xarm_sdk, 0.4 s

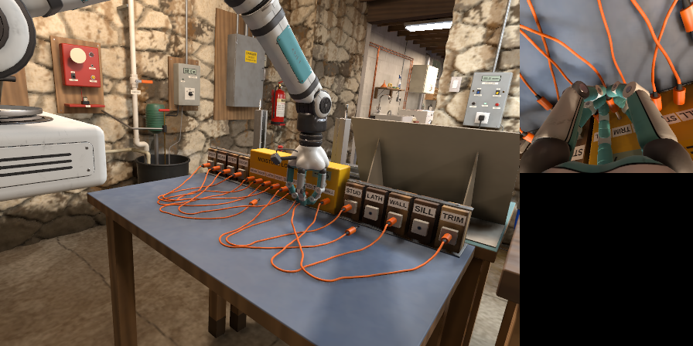R 686 -82 808, 3 0 -100, 97 23 2, 17, tips 0 -14 146, 12 -4 145, 13 13 147, -13 10 147, -8 -3 144. Base. Camera 4 -519 1074, 72 65 -24, 68 -74 6
arm.set_servo_cartesian([685.9, -82.0, 808.1, 178.6, 0.4, 103.1])
arm.set_gripper_position(89)
arm.move_thumb(0.0, -13.9, 146.3)
arm.move_index(12.4, -4.3, 145.3)
arm.move_middle(12.9, 13.3, 147.3)
arm.move_ring(-13.1, 10.1, 146.9)
arm.move_little(-7.8, -2.8, 144.0)
base.move(0.0, 0.0, 0.0)

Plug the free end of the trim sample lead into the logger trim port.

arm.set_servo_cartesian([698.0, -81.3, 811.4, 172.8, 1.5, 102.9])
arm.set_gripper_position(3)
arm.move_thumb(0.0, -9.7, 144.0)
arm.move_index(8.3, -2.4, 143.2)
arm.move_middle(5.8, 7.2, 143.2)
arm.move_ring(-5.0, 6.8, 143.6)
arm.move_little(-6.7, -2.7, 143.5)
base.move(-0.1, 0.0, 0.0)
